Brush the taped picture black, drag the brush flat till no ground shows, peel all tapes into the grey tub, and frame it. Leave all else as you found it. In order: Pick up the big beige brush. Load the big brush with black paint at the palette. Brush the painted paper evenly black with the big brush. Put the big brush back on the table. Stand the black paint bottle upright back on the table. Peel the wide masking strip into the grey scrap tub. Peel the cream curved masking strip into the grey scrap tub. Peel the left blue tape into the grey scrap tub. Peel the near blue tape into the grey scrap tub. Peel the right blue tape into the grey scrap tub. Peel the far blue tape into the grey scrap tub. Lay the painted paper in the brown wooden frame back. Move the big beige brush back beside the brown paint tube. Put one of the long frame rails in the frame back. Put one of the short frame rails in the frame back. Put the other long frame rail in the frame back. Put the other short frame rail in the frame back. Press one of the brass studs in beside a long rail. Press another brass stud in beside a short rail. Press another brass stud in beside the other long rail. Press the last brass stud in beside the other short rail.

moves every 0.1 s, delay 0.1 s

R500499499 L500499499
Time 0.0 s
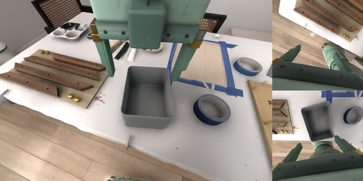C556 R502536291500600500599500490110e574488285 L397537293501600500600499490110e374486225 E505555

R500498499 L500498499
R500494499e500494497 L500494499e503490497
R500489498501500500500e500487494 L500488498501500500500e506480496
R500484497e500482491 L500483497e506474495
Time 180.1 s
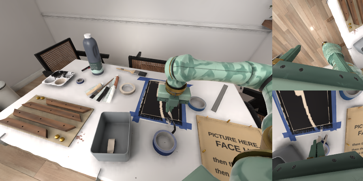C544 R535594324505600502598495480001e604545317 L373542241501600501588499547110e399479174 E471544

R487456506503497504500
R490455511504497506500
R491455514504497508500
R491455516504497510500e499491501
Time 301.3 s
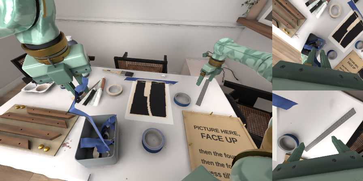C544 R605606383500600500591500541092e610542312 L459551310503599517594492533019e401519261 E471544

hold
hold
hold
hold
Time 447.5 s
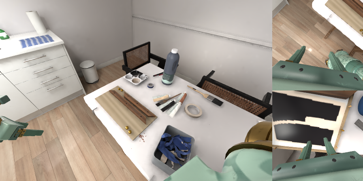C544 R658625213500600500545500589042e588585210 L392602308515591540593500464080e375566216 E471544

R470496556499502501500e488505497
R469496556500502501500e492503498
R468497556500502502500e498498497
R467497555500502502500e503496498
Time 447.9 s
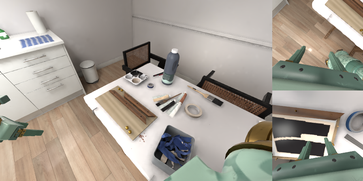C544 R647623235500600499548501588045e582587209 L392602308515591539593500464080e375566215 E471544

R466497554500502502500e507496500
R465497554500502502500e513495503
R465497553501502501500e517494506
R463497553501503501500e521495510
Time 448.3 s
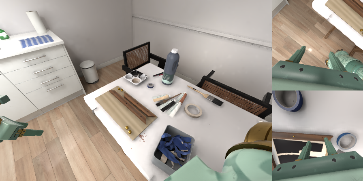C544 R630622262499600498551502586045e587585210 L392602308515591540593500464080e375566216 E471544

R462497552e526496516
R461497551501502502500e529496522
R460497550501503502500e531496529
R458498549500503501500e532498536
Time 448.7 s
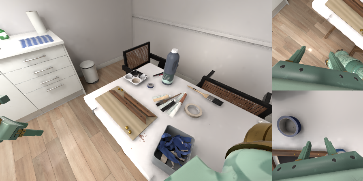C544 R616621282498600499554502584045e596583216 L392602308515591540593500464080e375566215 E471544

R457498548500502501500e532498543
R457498547501502501500e529498549
R456498546501503501500e525498555
R454498545501503501500e519498562
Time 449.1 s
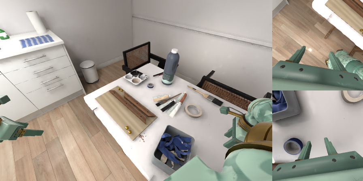C544 R597621304498600499557502582045e610582234 L392602308515591540593500464080e375566215 E471544

R452499544501502501500e513497566
R452500543501502501500e506495568
R451500542501503501500e499494569
R450500540501503501500e491494568
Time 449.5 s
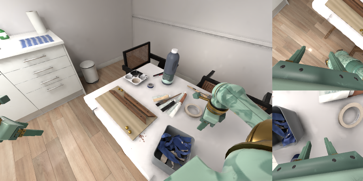C544 R577621323498600500560501580045e617580263 L392602308515591539593500464080e375566215 E471544

R449500539501503501500e482496565
R448500538501503501500e471502559
R448500537501503501500e461510551
R447501535501503501500e452516543
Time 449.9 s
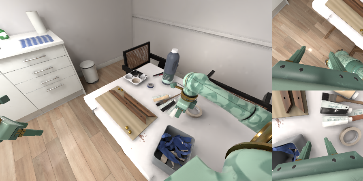C544 R555621340498600501564501577045e609578292 L392602308515591539593500464080e375565215 E471544

R445502534e446517537
R444503533501502500500e442515532
R443503531501503500500e439512528
R443504529500503500500e438507523
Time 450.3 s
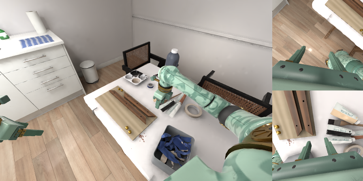C544 R528623357498600501567500574045e579586313 L392603308515591539593500464080e375566215 E471544

R443504528500503500500e436502519
R442504527501502500500
R442506525501502500500
R443506523500503500500
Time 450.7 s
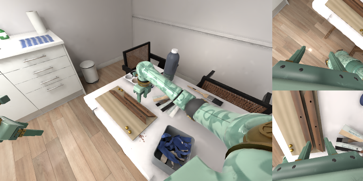C544 R506625368499600501570500572045e558585319 L392603308515591539593500464080e375566215 E471544

R448505520
R453505517501502500500
R462504514501502500500
R479502508
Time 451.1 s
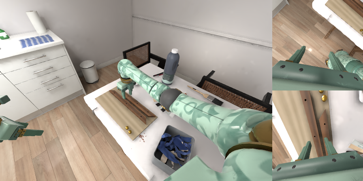C544 R481629378500600499572501569045e526570324 L392603308515591539593500464080e375566215 E471544

R494500502501500500500
hold
hold
R510515491500500500497
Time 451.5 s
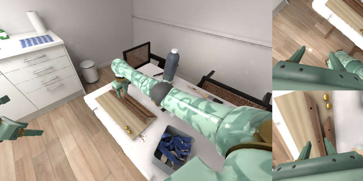C544 R478629380500600500572500569045e524569324 L392602308515591540593500464080e375566215 E471544

R518529483500501500500
R517531486501501501500
R509525492
R503522496
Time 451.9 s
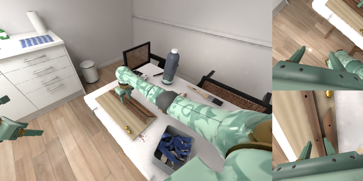C544 R483638375500600501573500568042e532579321 L392602308515591540593500464080e375566215 E471544

R501519499
R500511500
hold
hold
